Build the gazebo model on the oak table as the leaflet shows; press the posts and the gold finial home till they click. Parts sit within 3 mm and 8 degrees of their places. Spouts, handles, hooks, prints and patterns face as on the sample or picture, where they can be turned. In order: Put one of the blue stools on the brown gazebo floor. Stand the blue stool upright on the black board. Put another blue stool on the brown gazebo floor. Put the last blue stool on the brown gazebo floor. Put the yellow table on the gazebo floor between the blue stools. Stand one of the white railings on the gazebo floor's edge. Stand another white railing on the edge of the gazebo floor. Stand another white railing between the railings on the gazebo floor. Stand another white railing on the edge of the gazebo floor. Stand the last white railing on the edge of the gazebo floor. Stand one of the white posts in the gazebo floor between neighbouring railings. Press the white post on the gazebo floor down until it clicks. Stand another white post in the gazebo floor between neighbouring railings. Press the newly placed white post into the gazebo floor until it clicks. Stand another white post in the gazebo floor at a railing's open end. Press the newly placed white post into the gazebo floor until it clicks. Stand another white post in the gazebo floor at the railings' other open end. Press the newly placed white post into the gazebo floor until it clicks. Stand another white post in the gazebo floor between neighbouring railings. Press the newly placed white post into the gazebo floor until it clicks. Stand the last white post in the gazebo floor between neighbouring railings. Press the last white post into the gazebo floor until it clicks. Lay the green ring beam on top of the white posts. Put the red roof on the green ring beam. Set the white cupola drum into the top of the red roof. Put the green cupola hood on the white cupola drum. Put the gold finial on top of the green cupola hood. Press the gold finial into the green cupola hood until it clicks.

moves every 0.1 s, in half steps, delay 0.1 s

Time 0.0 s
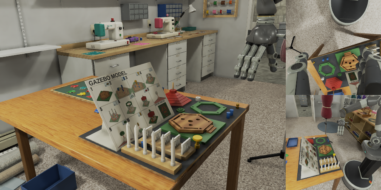C520 R614562484500600500414500449152t500408676i530590678m500590678r470590678e621450395

hold
Ri500503499r500503499
Ri500513494r500513494
Ri500520490r500520490
Ri500528483r500528483
Ri500522485r500522485
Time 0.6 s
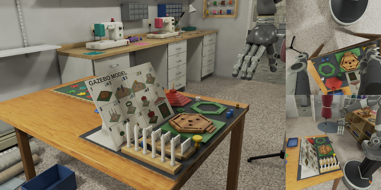C520 R614562484500600500414500449152t500408676i530606671m500590678r470606671e621450395

Ri500512491r500512491
Ri500506495r500506495
hold
Rt500501500m500499500
Rt500509500m500491500
R500502500t500512500m500488500
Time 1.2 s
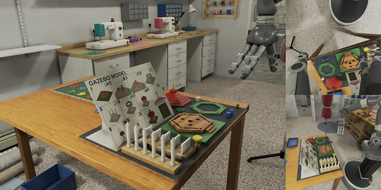C520 R614562484500600500414500449152t500408676i530623658m500590678r470623658e621450395

R500504500t500511499m500489499
Rt500509499m500490499
Rt500507500m500489500
Rt500507500m500488500
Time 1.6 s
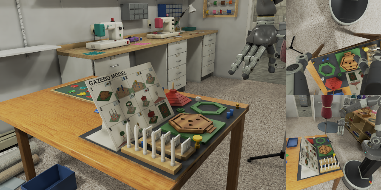C520 R614562484500600500414500449131t500421676i530623658m500575678r470623658e621451395

Rt500507500m500488500
Rt500507500m500495500
Rt500508500m500495500 B501500499
Rt500508500 B505500491
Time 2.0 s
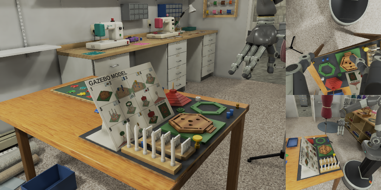C520 R614562484500600500414500449110t500429676i530623658m500562678r470623658e621451395

Rm500499500 B513500478
Rt500508501i500499500m500482500r500499500 B521499464
R501502502t500501499i500501499m500499500r500501499 B528499451
Rt500502499i500502498r500502498 B534498442
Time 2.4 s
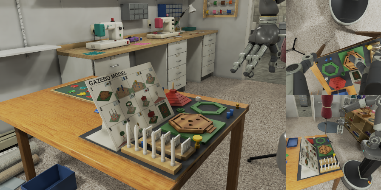C520 R620562490500600500411500455097t500436676i530623659m500557678r470623659e621451400

Rt500501499i500505496r500505496 B539498435
R502500502 B541497430
B542497428
Ri500501499r500501499 B541497432
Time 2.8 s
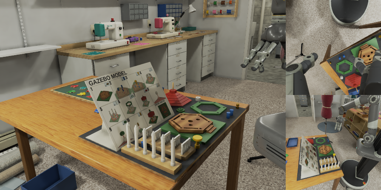C520 R640562504500600500404500473097t500438676i530624658m500558678r470624658e624451416

B538498437
B533498444
B527498453
B520499466
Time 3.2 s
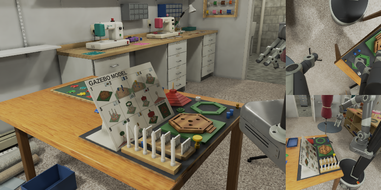C520 R663562515500600500400500493096t500439676i530625657m500559678r470625657e629451432

R498500499 B512499482
hold
R498498499
hold
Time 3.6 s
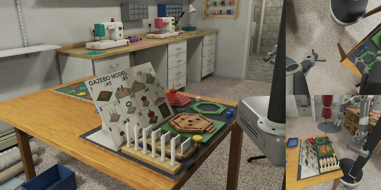C520 R671562518500600500400500500096t500439676i530625657m500559678r470625657e632451437

hold
R498492501500502500500t500502500m500498500 B500500500
R494484500500504500500t500510500m500490500
R480496501500510500500t500512500m500488500
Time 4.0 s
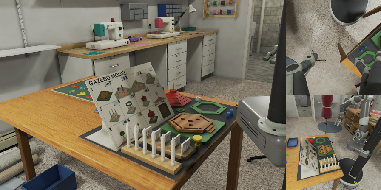C520 R670561517500600500400500500096t500439676i530625657m500559678r470625657e631450437

R466516505500518500500m500488500
R452532507500526500500t500508500m500488500
R441542506500532500500t500511500m500488500
R436546507500536500500t500511500m500488500
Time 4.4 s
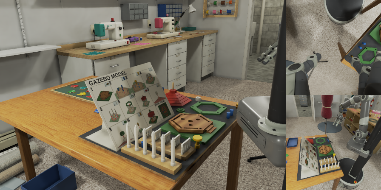C520 R663564518500600500401500513071t500450676i530625657m500545678r470625657e630450437

R434548508500536500500t500512500m500488500
R434548508500536500500t500512500m500488500
R436548507500536500500t500512500m500495500
R436548507502534501500t500510500m500495500
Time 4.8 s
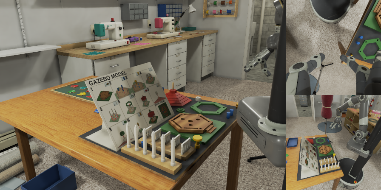C520 R649575520500600499409501541044t500463676i530625657m500530678r470625657e627451441

R436548507502534501500t500508498i500498502m500486496r500498502
R436546507500536500500t500502500i500499500m500497500r500499500
R436548507500536500500t500511497i500498501m500485495r500498501
R436548507501536502500t500500501i500501499m500505502r500501499
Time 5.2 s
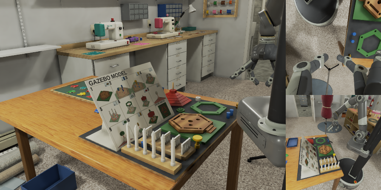C520 R634585522500600499423501564024t500473675i530624658m500520676r470624658e625453447

R436546507501536502500i500503497r500503497
R436546509502534499500i500503497r500503497
R436548507502534499500i500505496r500505496
R436548507501536502500i500503497r500503497
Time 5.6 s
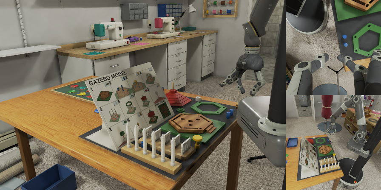C520 R620596524501600499444501583026t500474676i530620661m500523678r470620661e620457455

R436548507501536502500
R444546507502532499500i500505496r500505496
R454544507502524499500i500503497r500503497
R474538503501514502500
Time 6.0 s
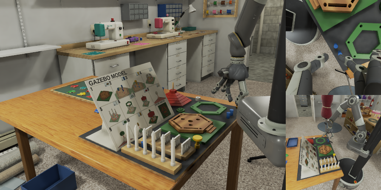C520 R607606525500600499465501594028t500473676i530619662m500524678r470619662e612462463

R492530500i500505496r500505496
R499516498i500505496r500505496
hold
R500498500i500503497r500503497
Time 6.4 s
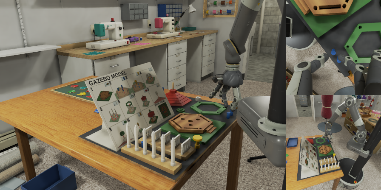C520 R603614526500600499474500597028t500473676i530622660m500524678r470622660e610465468

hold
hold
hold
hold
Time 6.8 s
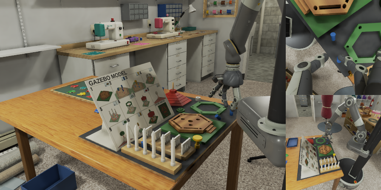C520 R603614526500600500474500596028t500473676i530624657m500524678r470624657e610465468

hold
R501490502500502500500
R505480505500504500500
R516480519500514500500
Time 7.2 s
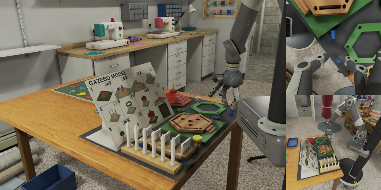C520 R603613526500600500474500597028t500473676i530625657m500524678r470625657e610464467

R525488530500522500500
R529498536500524500500
R525506530500522500500
R516516519500514500500
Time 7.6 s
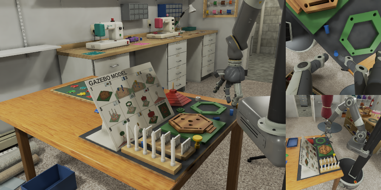C520 R607610531500600500488500599028t500473676i530625657m500524678r470625657e611465468

R507522509
R502516501
hold
R499500498
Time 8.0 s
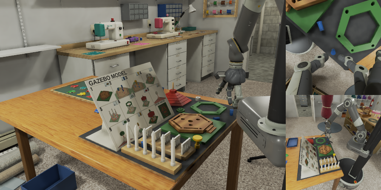C520 R609614534500600500494500600028t500473676i530625657m500524678r470625657e611468472

hold
hold
R500508500
R500516500
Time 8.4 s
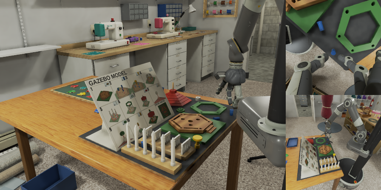C520 R609614534500600500494500600028t500473676i530625657m500524678r470625657e611468472

R500528500
R500532500
R500528500
R500520500
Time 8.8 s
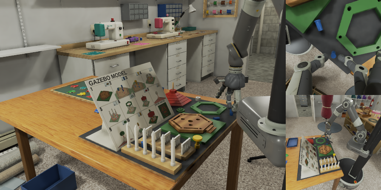C520 R609620534500600500494500600028t500473676i530625657m500524678r470625657e611471475

hold
hold
hold
Rt500505500m500495500
hold
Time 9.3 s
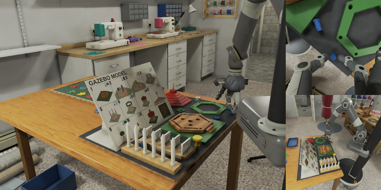C520 R609622534500600500494500600028t500473676i530625657m500524678r470625657e611472477

Rt500505500m500495500
Rt500505500m500495500
Rt500505500m500495500
Rt500505500m500494500
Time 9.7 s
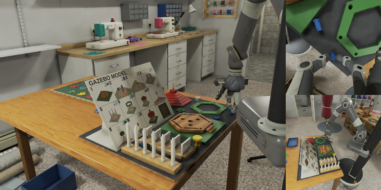C520 R609622534500600500494500600017t500479676i530625657m500519678r470625657e611472477

Rt500502499i500499501m500496498r500499501
Rt500503499i500493506m500493497r500493506
Rt500503498
Rt500505498i500492506m500492497r500492506
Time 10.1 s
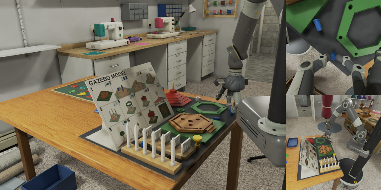C520 R609622534500600500494500600015t500480676i530623658m500518678r470623658e611472477

Ri500492506r500492506
Ri500492506r500492506
Ri500492505r500492505
R500494500
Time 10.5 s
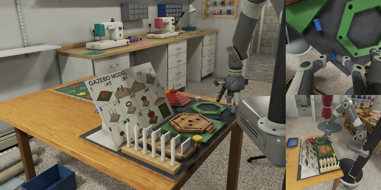C520 R609622534500600500494500600014t500480676i530612667m500517678r470612667e611472477

R499484498i500495503m500492498r500495503
R488476493
R470474483
R449476473
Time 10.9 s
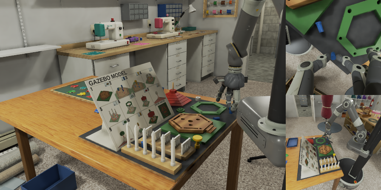C520 R607618533499600500494500600014t500480676i530606670m500517679r470606670e610470475

R430478463
R420480458
R415480457502502499500
R415482455
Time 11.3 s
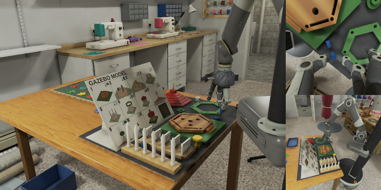C520 R592613525500600500494500600014t500480676i530606671m500517679r470606671e604465467

R414482453
R415482455
R417482457
R430486463
